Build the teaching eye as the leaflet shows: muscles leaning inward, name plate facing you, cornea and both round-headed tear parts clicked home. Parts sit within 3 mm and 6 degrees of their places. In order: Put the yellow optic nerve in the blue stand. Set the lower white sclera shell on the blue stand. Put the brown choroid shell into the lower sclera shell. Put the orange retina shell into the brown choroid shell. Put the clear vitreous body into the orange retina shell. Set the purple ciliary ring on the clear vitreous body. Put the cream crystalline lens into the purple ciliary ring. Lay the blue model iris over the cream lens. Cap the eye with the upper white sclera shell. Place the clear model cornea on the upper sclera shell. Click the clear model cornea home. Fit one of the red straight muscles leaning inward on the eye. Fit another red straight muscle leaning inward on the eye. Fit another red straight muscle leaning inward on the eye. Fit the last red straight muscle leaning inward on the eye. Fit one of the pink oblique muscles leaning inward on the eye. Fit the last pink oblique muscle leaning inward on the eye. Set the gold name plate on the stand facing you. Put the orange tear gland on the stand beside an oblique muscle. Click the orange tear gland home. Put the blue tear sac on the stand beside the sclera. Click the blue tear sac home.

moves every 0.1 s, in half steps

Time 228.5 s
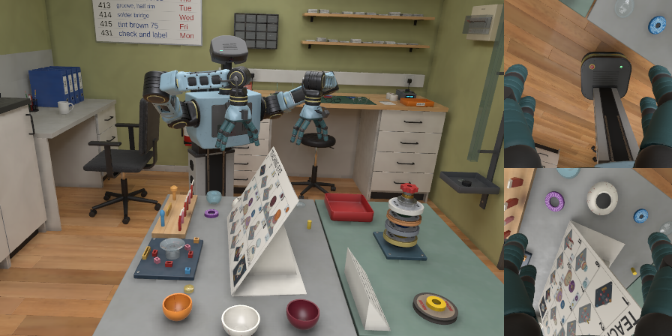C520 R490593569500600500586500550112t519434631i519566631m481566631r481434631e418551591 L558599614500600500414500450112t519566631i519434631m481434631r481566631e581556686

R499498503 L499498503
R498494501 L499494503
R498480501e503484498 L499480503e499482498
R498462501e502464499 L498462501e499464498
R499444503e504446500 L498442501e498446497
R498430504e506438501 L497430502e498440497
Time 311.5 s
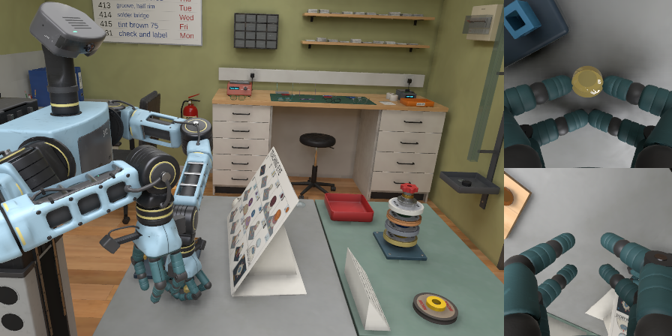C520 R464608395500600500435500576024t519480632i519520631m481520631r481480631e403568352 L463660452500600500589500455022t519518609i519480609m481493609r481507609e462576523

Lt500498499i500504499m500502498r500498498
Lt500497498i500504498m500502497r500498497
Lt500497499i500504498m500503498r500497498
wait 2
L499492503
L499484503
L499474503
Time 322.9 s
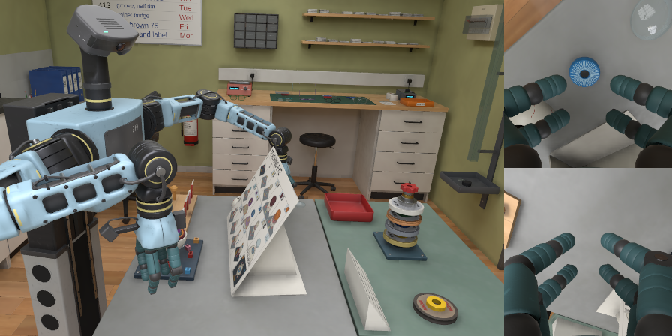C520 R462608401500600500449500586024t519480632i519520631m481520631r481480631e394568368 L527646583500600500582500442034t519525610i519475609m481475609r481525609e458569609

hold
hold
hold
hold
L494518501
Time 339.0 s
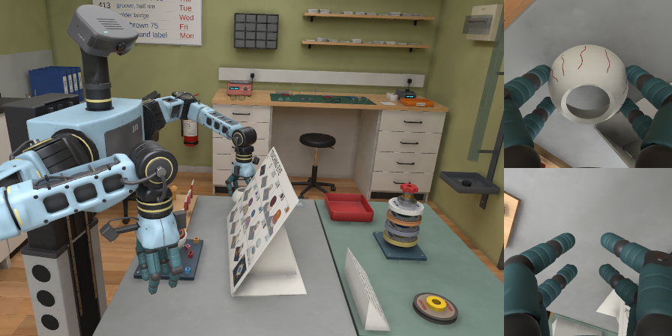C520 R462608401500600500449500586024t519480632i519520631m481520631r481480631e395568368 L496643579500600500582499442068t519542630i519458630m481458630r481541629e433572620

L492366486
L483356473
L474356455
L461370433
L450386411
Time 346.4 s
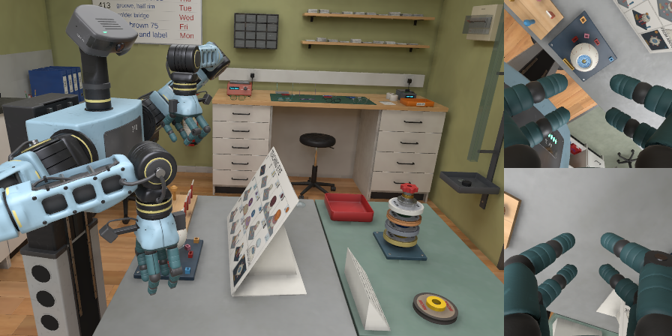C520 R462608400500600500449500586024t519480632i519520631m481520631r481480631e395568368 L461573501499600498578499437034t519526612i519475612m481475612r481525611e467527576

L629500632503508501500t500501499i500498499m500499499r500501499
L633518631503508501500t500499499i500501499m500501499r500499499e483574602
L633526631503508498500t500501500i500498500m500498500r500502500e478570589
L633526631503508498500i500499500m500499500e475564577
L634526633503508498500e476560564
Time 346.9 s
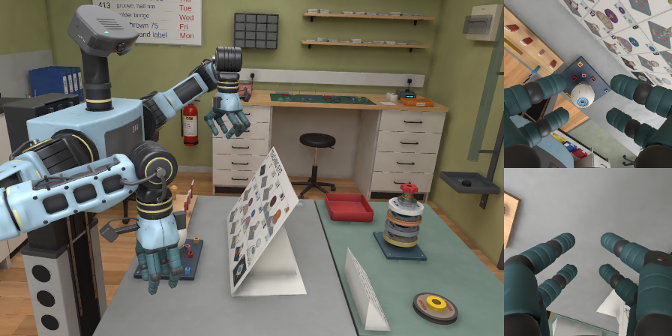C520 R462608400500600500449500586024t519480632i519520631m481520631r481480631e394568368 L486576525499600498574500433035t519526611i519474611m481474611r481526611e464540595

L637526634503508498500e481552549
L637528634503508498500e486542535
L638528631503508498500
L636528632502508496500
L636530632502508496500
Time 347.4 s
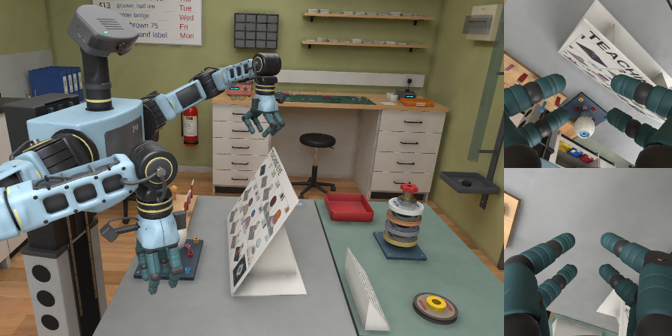C520 R462608401500600500449500586024t519480632i519520631m481520631r481480631e394568368 L510580548498600498571500429036t519526611i519474611m481474611r481526611e462549602

L634532633502508496500
L634536633503508498500
L631544631503508498500
L626558627505508497500
L613586614504508495500
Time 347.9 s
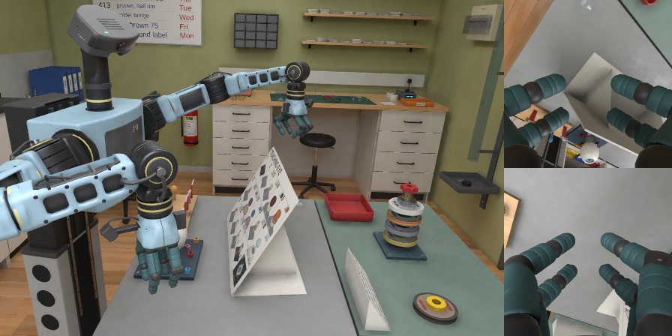C520 R462608401500600500449500586024t519480632i519520631m481520631r481480631e394568368 L538589574498600498566500425036t519526611i519474611m481474611r481526611e467552598

L596614598504508495500
L570644574
L546666551502506496500
L525680532502506496500e517562494
L509684515502506496500
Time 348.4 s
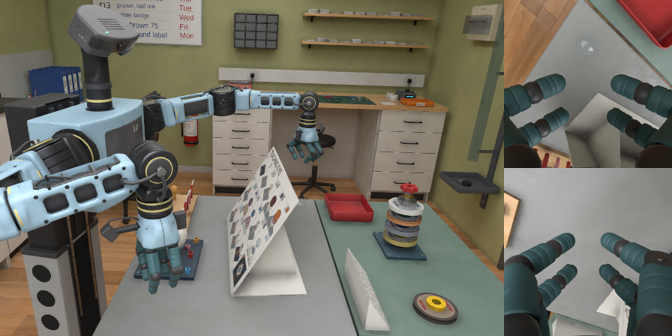C520 R462608401500600500449500586024t519480632i519520631m481520631r481480631e394568368 L550617586499600499563500422036t519526611i519474611m481474611r481526611e474561593

L501674506502506496500
L498658501
L498626501
L498594501
L498556501
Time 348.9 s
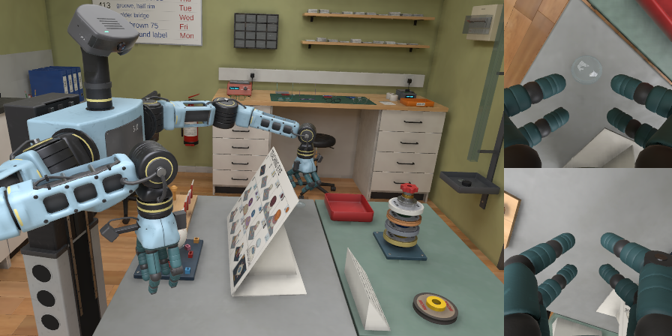C520 R462608401500600500449500586024t519480632i519520631m481520631r481480631e394568368 L551643587500600499561500421036t519526611i519474611m481474611r481526611e475572591

hold
hold
hold
L496500500500502500500
hold
hold
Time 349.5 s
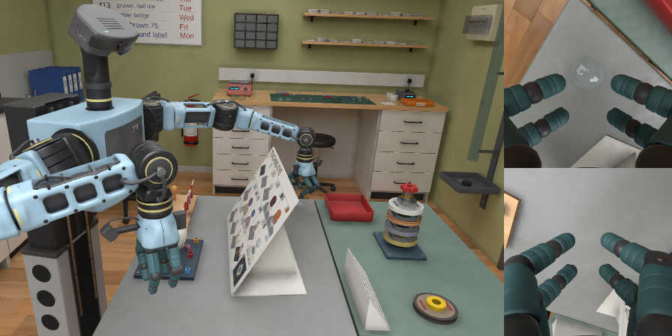C520 R462608401500600500449500586024t519480632i519520631m481520631r481480631e394568368 L551646587500600500561500421036t519526611i519474611m481474611r481526611e476573591

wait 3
L497498499
L498498497
hold
hold
L497498499
hold
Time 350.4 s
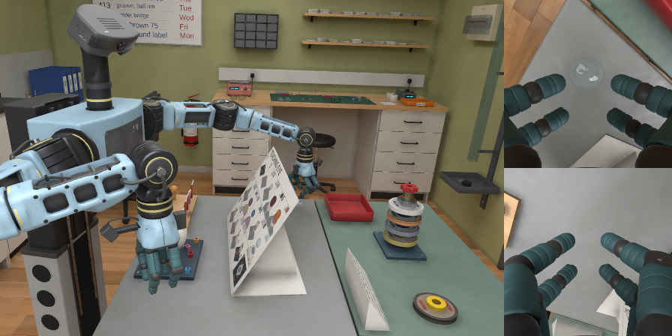C520 R462608401500600500449500586024t519480632i519520631m481520631r481480631e394568368 L550646586500600500561500421036t519526611i519474611m481474611r481526611e476573591

hold
L497518502
L497540502
L497562502
L497572502502498499500
L497566502
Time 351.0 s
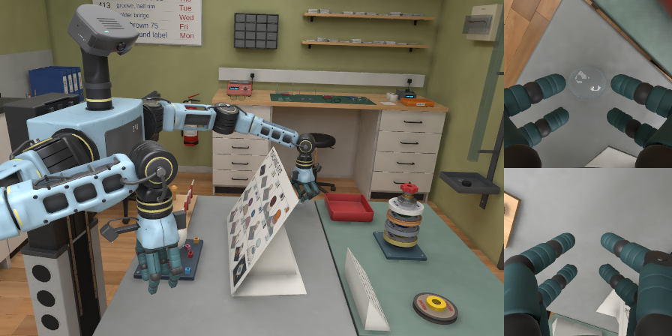C520 R462608401500600500449500586024t519480632i519520631m481520631r481480631e394568368 L550653587500600500561500421036t519526611i519474611m481474611r481526611e477577589

L496550500
L498530501
L497514499
hold
Lt500497498i500503498m500503498r500497498
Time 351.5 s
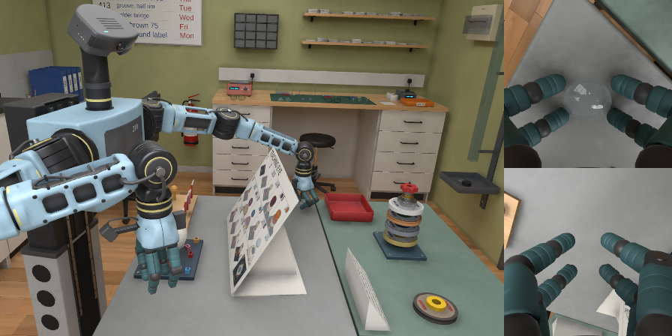C520 R462608401500600500449500586024t519480632i519520631m481520631r481480631e394568368 L550659587500600500562500421036t519526611i519474611m481474611r481526611e477580587

hold
Lt500497499m500503499r500497499
Lt500495500i500504500m500505500r500495500
Lt500495500i500505500m500505500r500495500
Lt500495500i500505500m500499500r500501500
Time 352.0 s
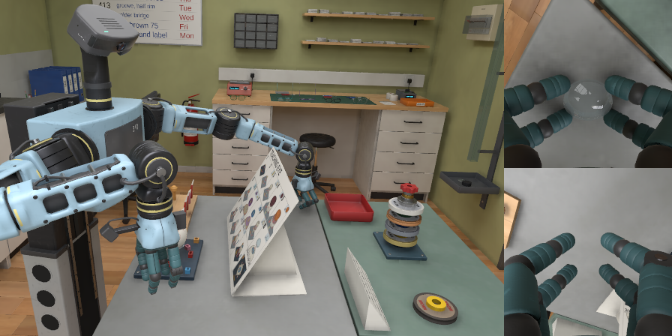C520 R462608401500600500449500586024t519480632i519520631m481520631r481480631e394568368 L550660587500600500561500421025t519520609i519479609m481478610r481522610e477580587

Lt500500499i500503500m500499500
Lt500499498i500502498m500504498r500496498
Lt500497498i500504497m500507497r500493497
Lt500497499i500503498m500505498r500494498
Li500502499r500496499
Lt500499500m500503499
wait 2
L498490501
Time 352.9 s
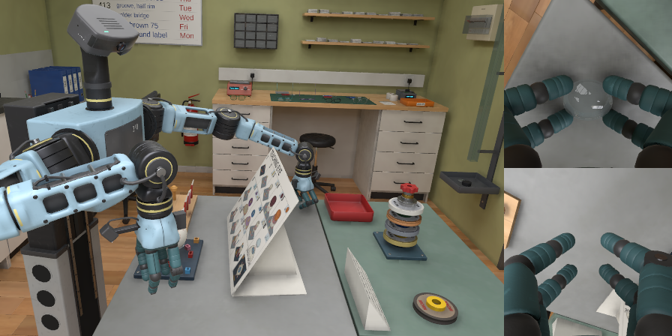C520 R462608401500600500449500586024t519480632i519520631m481520631r481480631e394568368 L550660587500600500561500421023t519519609i519480609m481478609r481522609e477580587

L498480501
L498464501
L497448499
L497424499
L496402500
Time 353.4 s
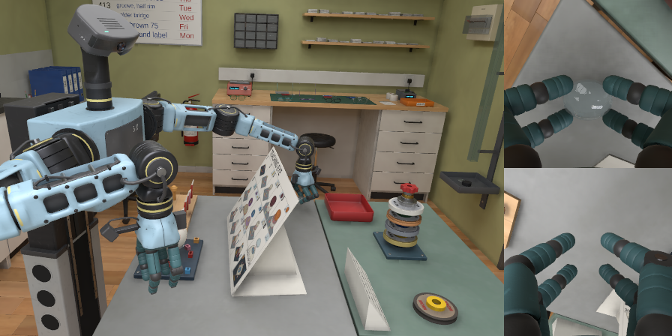C520 R462608401500600500449500586024t519480632i519520631m481520631r481480631e394568368 L550653587500600500561500421023t519519609i519480609m481478609r481522609e476577590

L497382499
L497370499t500498499m500504498r500496498
L497366499m500505498
L497362499t500497498i500503498r500495497
L494362499e497446499
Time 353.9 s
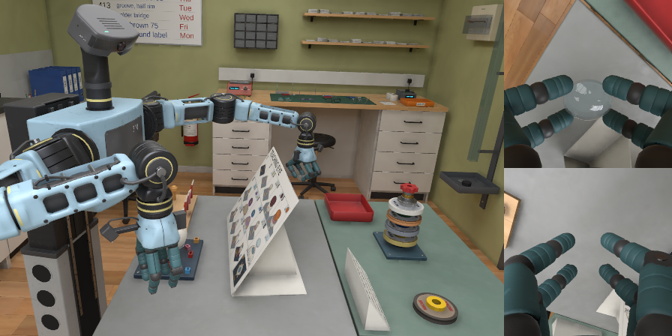C520 R462608401500600500449500586024t519480632i519520631m481520631r481480631e394568368 L550629587501600500561500421022t519519609i519480609m481478609r481522609e474567594

L491362496e496446498
L480366491t500498499e489444502
L469370484
L452380476
L434390466
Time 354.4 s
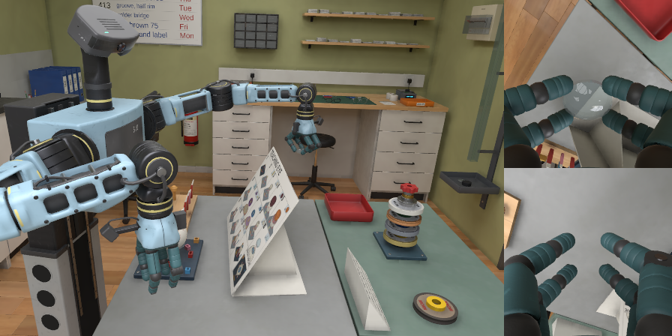C520 R462608401500600500449500586024t519480632i519520631m481520631r481480631e394568368 L548606585501600500561500421022t519519608i519480609m481478609r481522609e471557596

L414410457
L400428449
L390450444
L384464438
L381474433
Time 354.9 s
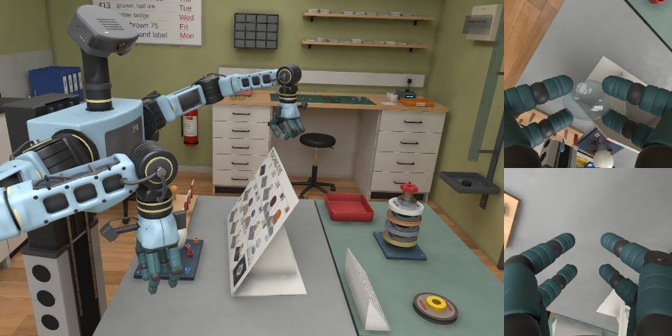C520 R462608401500600500449500586024t519480632i519520631m481520631r481480631e395568368 L529590575501600501561500421022t519519608i519480609m481478609r481521609e461554605

L380482428
L382486427
L383488425
L383490422
L386492418
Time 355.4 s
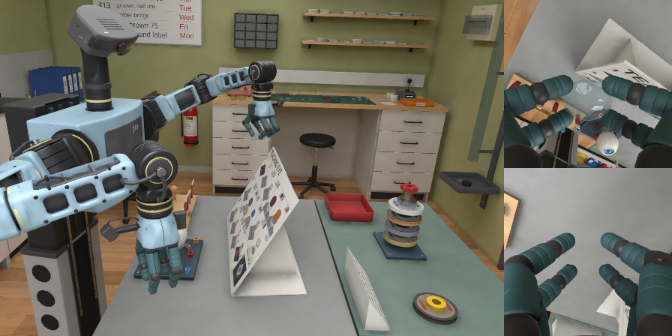C520 R462608401500600500449500586024t519480632i519520631m481520631r481480631e395568368 L509587562502600501561500421022t519519608i519480609m481478609r481521609e454556610

L389492416e494488501
L391494412e501480494
L392496409
L394498406m500506497
L398498403
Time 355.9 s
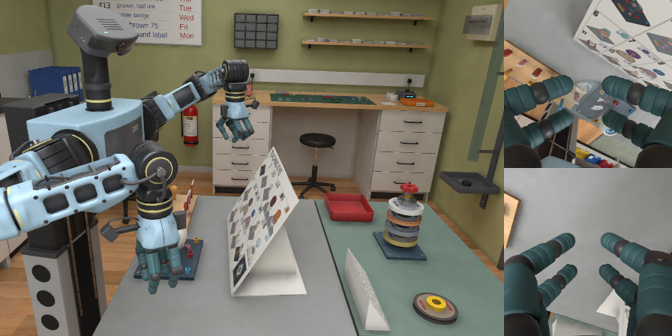C520 R462608401500600500449500586024t519480632i519520631m481520631r481480631e395568368 L487585544502600501561500421022t519519608i519480609m481478609r481521609e454552609

L403500400
L405502397
L408504394e547440431
L413504390
L416506387
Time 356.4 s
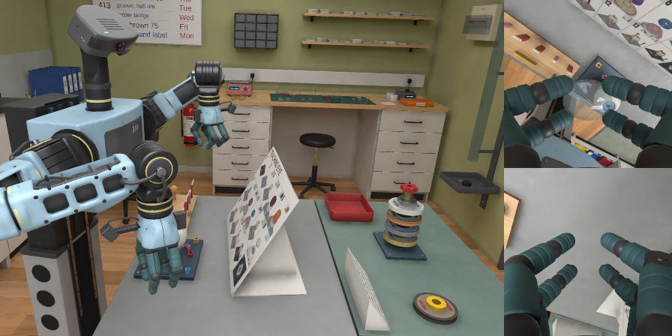C520 R462608401500600500449500586024t519480632i519520631m481520631r481480631e395568368 L470586524501600501561500421022t519519608i519480609m481479609r481522609e462542599

L419510385
L423516383
L428530384e539450377
L432546391
L440568403
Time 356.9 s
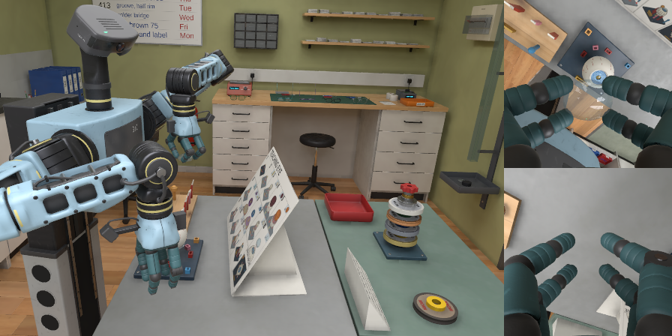C520 R462608400500600500449500586024t519480632i519520631m481520631r481480631e395568368 L457588505501600502561501421022t519519608i519480609m481479609r481522609e471531576

L449586418
L459606438
L471620457
L480628475
L487628487
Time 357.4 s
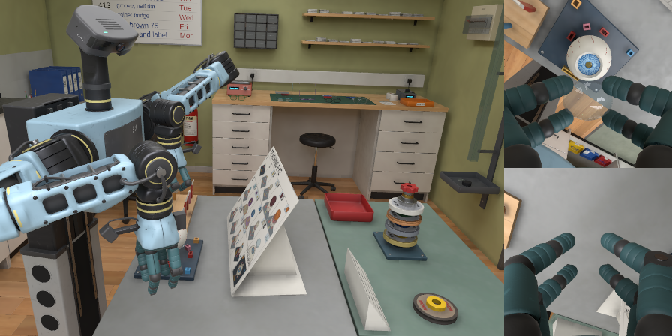C520 R462608400500600500449500586024t519480632i519520631m481520631r481480631e395568368 L449609490501600502562501421022t519519608i519480609m481479609r481522609e476532558

L491612496e520530452
L493590500t500499500
L494558501
hold
hold
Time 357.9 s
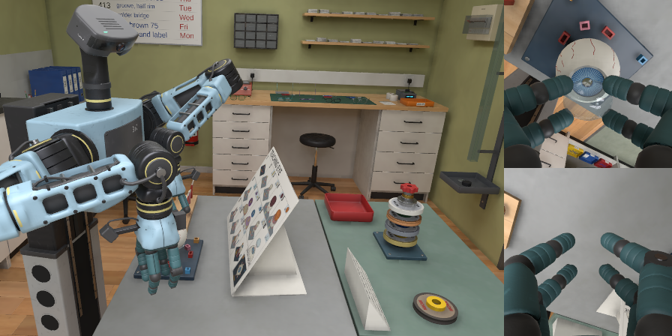C520 R462608400500600500449500586024t519480632i519520631m481520631r481480631e395568368 L448625489500600501562501421022t519519609i519480608m481479609r481522609e479537551

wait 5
L499500503
hold
hold
L500504504
L500510504
L500516504
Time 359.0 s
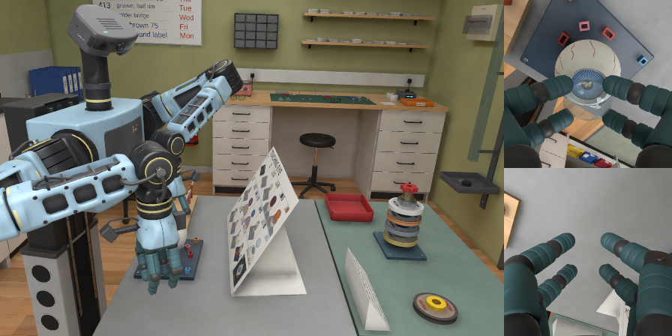C520 R462608400500600500449500586024t519480632i519520631m481520631r481480631e395568368 L449626490500600500561500421022t519519609i519480608m481479609r481522609e479537551

L499520503
L499520503
L499520503i500502499m500504497r500496498
L498514504t500499500i500501500m500501499r500499500
Lt500501500i500499500m500499500r500501500
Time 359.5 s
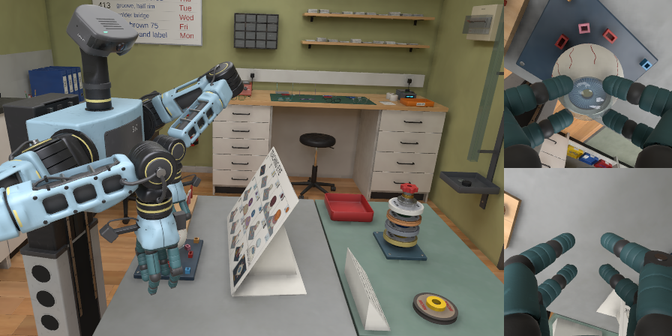C520 R462608400500600500449500586024t519480632i519520631m481520631r481480631e395568368 L449630490500600501562500421023t519519609i519480609m481478609r481522609e480539549

Lt500503500i500497500m500497500r500503500
Lt500505500i500495500m500496501r500504501
Lt500506501i500495501m500496502
Lt500504501m500498501
hold
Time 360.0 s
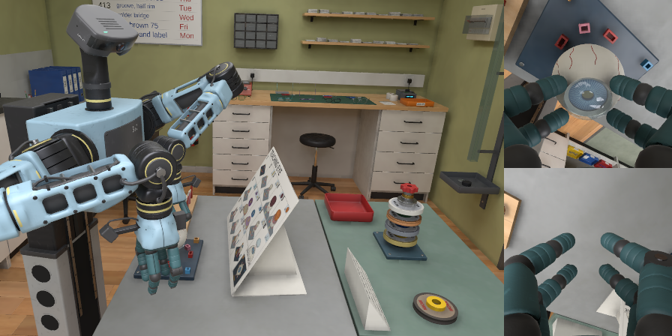C520 R462608400500600500449500586024t519480632i519520631m481520631r481480631e395568368 L449630490500600500561500421033t519525610i519475609m481474610r481526610e480539549

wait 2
L498490501t500496499i500504499m500504499r500496499
L498482501
L498478501i500504499
L499478503t500495500i500505500m500506500r500494500
L498484504t500495500i500505500m500505500r500495500
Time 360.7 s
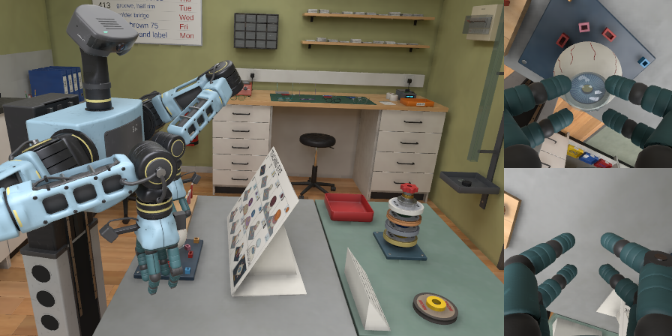C520 R462608400500600500449500586024t519480632i519520631m481520631r481480631e395568368 L449628490500600500561500421026t519521609i519479609m481478610r481522609e480538550

Lt500495500i500505500m500505500r500495500
Lt500495500i500505500m500506500r500494500
Lt500495500i500505500m500505500r500495500
Lt500495500i500505500m500505500r500495500
Lt500495500i500505500m500505500r500495500
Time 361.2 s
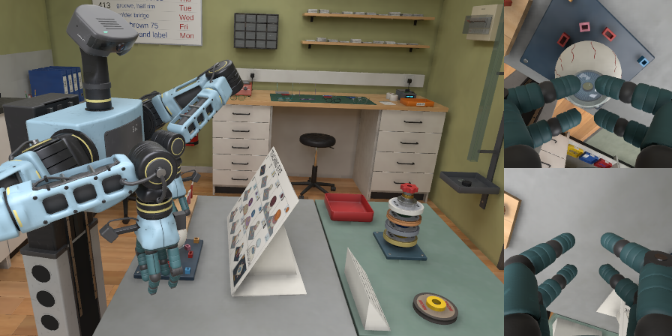C520 R462608400500600500449500586024t519480632i519520631m481520631r481480631e395568368 L449627490500600500561500421010t519513609i519486609m481486610r481514609e479537551

Lt500495500i500505500m500505500r500495500
Lt500495500i500505500m500505500r500495500
Lt500495500i500505500m500505500r500495500
L499500503t500496500i500505500m500505500r500495500
L499506503t500498498i500503498m500504497r500496497
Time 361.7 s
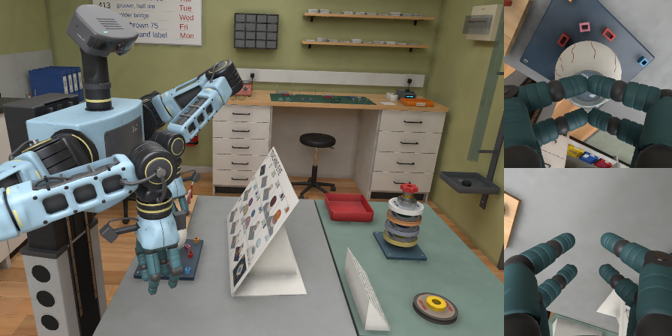C520 R462608400500600500449500586024t519480632i519520631m481520631r481480631e395568368 L449627490500600500561500421000t519506610i519493609m481493610r481507610e479537551

L499512503t500495496i500507495m500507495r500493495
L498516501t500498499i500503498m500503498r500497498
L498518501
L499522503t500499499i500502499m500502499r500498499
L499526503t500492494i500512491m500512492r500489492
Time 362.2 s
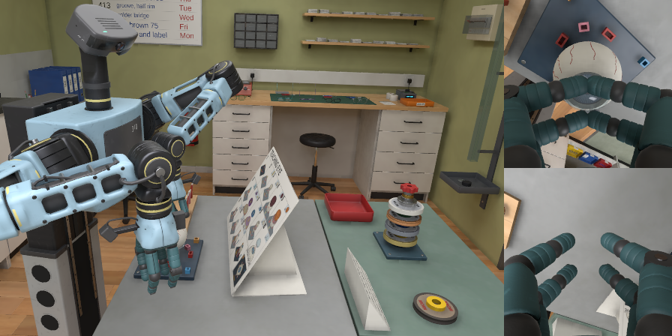C520 R462608401500600500449500586024t519480632i519520631m481520631r481480631e395568368 L449628490500600500561500421000t519505608i519493608m481494607r481506607e480538550

L500532504500500500500t500486488i500520481m500519482r500481482
L502534503t500484485i500523475m500522476r500478476
Li500522478m500521478r500478478
L501530506t500486488m500521479
L501500502500500500500m500521480r500479480
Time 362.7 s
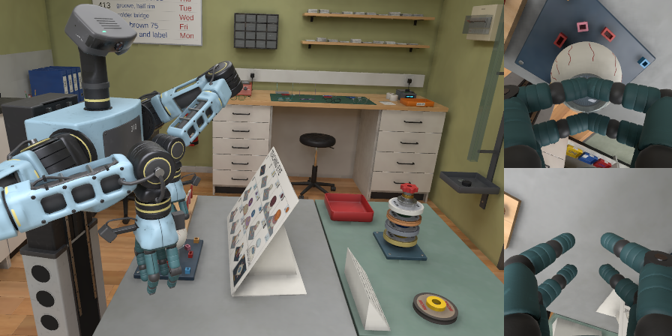C520 R462608400500600500449500586024t519480632i519520631m481520631r481480631e395568368 L449629489501600499561499421000t519504605i519495605m481496605r481504605e480538550

hold
hold
R499498503
Lt500485487m500521478r500479478
Li500521477
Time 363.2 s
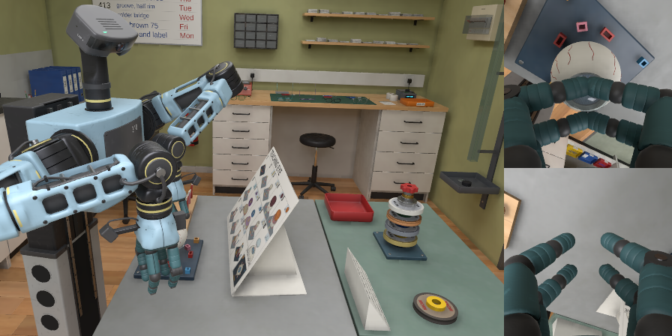C520 R462608400500600500449500586024t519480632i519520631m481520631r481480631e395568368 L449629489500600499561499421000t519504607i519495606m481496606r481504606e480538550

L498500504t500486486m500520477
Li500520477r500480477
R499498503 L498496504
R502486511500502500500 L497480507t500492491i500514485m500514485r500486485
R506472525500504500500 L500462512500498500500t500504499i500500497m500499497r500500497
R517470553500508500500 L517448532500488500500t500513502i500488502m500487502r500512502
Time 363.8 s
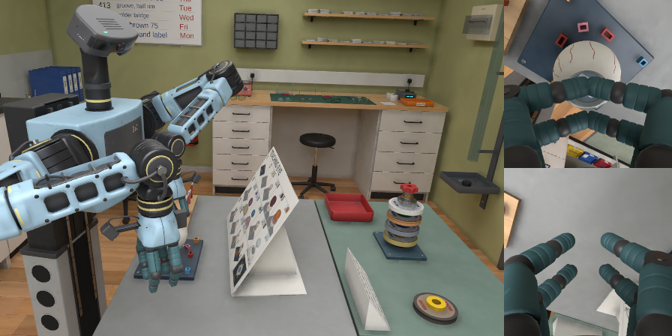C520 R462607401500600500449500586024t519480632i519520631m481520631r481480631e396567368 L449627490501600500561500421000t519505606i519495606m481495606r481505606e480537551

R528476584500512500500 L540444557500474500500t500513503i500487503m500487503r500513503
R540492614500518500500 L568446590500452500500
R548508638500524500500 L586450616500434500500
R550522648500528500500e634444534 L594452632500416500500
R551530650502530499500e637450547 L595456641500406500500
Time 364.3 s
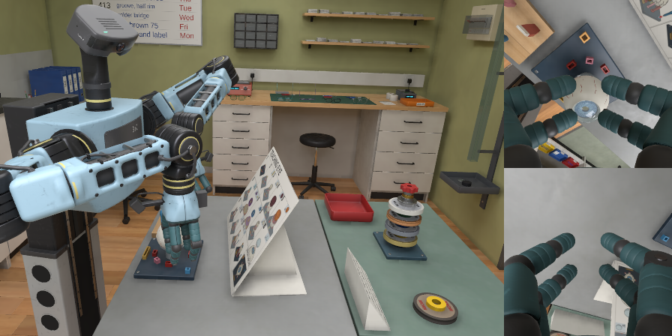C520 R469605418500600500459500591024t519480632i519520631m481520631r481480631e415559370 L460617503501600499579499439019t519518609i519483609m481483609r481517609e474536577

R545536637502526499500e628458555 L589458647501396502500
R536538619502520499500e609470555 L582462654501392502500
R527538589502514499500 L575466658503388501500
R517534562502510499500 L568472663503390501500
R509524534 L560478665503394501500
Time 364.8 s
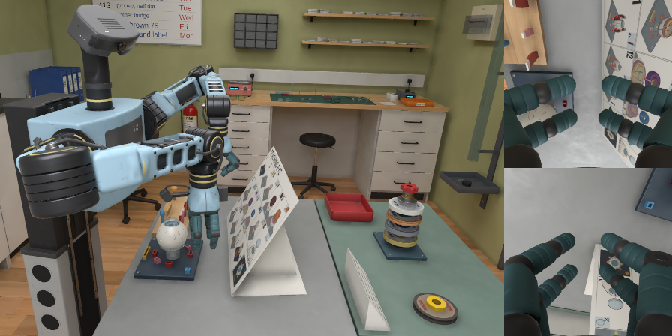C520 R478612443500600499473500596024t519480632i519520631m481520631r481480631e435553380 L478609534500600498599500510020t519518609i519482609m481482609r481518609e454548608

L553482665503402501500
L542490655506418501500
L534494639506434501500
L525502609506452501500
L517508581504468500500
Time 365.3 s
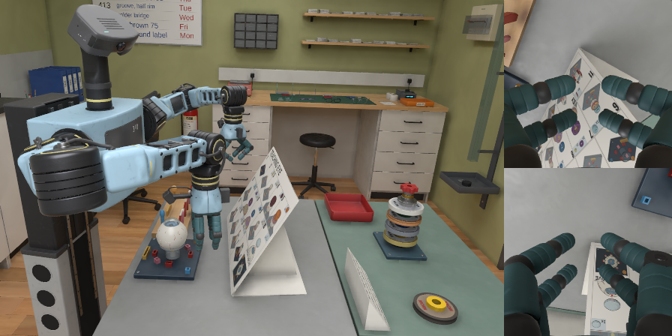C520 R478614445500600500474500597024t519480632i519520631m481520631r481480631e437553381 L486606561500600498583501556020t519518609i519482609m481482609r481518609e437567619

L509508549504480500500
L504506526
hold
hold
hold
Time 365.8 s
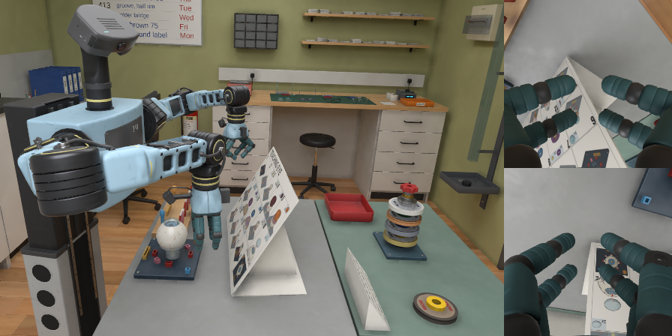C520 R478614445500600500474500597024t519480632i519520631m481520631r481480631e437553381 L488608569500600500575500566020t519518609i519482609m481482609r481518609e434570620

hold
hold
hold
L498498497
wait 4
B498502501
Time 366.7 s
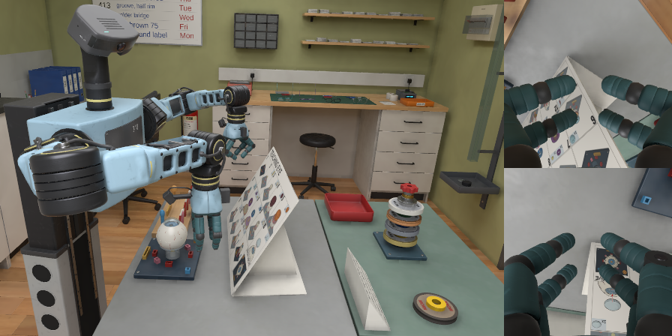C520 R478614445500600500474500597024t519480632i519520631m481520631r481480631e437553381 L488608569500600500575500566020t519518609i519482609m481482609r481518609e434570620

B493507503
L496498500 B484514505
B475522508
B467530511
B461536514
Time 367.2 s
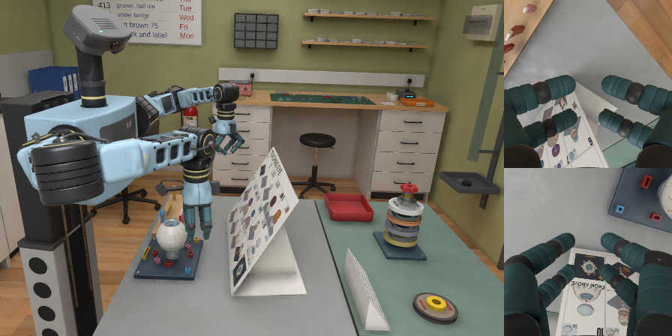C520 R470614459500600500472500596024t519480632i519520631m481520631r481480631e431553391 L477607583500600501574500568020t519518609i519482609m481482609r481518609e423570631

B455540515
B451543516
B449546517
B448547518
B448546518
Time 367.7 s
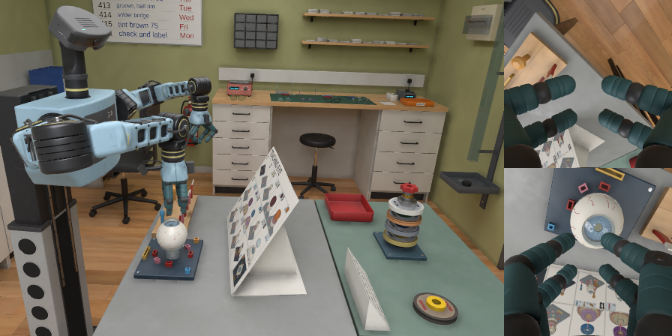C520 R452614487500600500466500594024t519480632i519520631m481520631r481480631e416553420 L452607611500600500570500572020t519518609i519482609m481482609r481518609e394570658

B451544517
B455541516
B460536514
B466530512
B473524509
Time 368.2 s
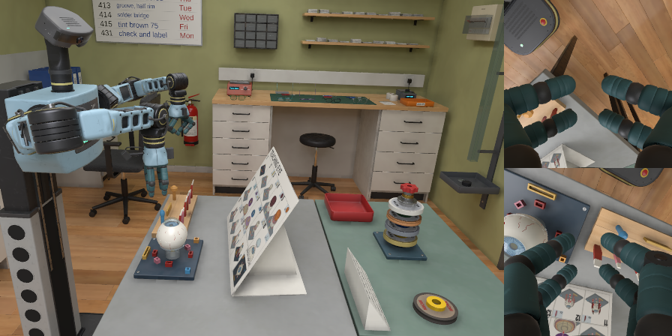C520 R433614514500600500461500592024t519480632i519520631m481520631r481480631e401553444 L426608638500600500566500575020t519518609i519482609m481482609r481518609e367569681

B482517506
B490509503
hold
hold
hold
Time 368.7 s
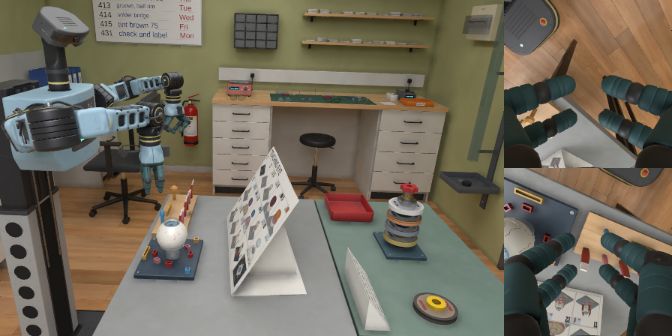C520 R429614519500600500460500592024t519480632i519520631m481520631r481480631e397553450 L421608643500600500565500576020t519518609i519482609m481482609r481518609e360569686

hold
hold
R497484514500502500500
R503474531500504500500
R512476565500510500500
